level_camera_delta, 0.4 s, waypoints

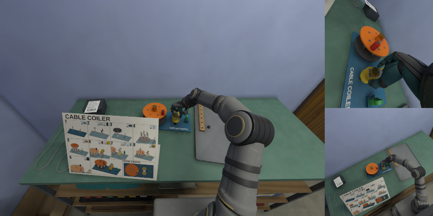R 85 578 573, 0 100 0, -72 1 70, 28, tips 13 11 105, 12 67 105, 5 37 62. Base. Camera 674, 0 68 74, 100 0 0

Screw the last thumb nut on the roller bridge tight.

R499501500500500500493t500505500i500495500m501500500 B500500500
